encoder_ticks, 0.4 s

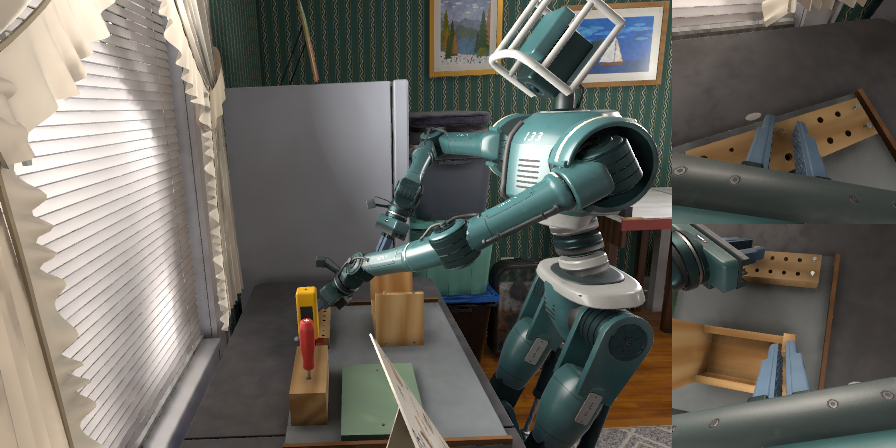R joints 94 60 -118 125 -128 52 -120, 438 -211 929, 43 15 -89, 33 -94 0, 6. L joints 61 -5 -94 44 33 -30 49, 625 -112 818, 63 -37 -68, -51 -86 0, 22. Torso joints 449. Base. Camera 555 1122 1351, 0 -97 -23, -100 1 -4
3115,2734,707,3469,589,2645,683,6,2740,1988,984,2554,2424,1705,2605,22,449,0,0,2048

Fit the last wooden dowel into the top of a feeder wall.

3093,2727,703,3453,567,2631,691,0,2721,1958,984,2487,2424,1738,2592,0,449,0,0,2048
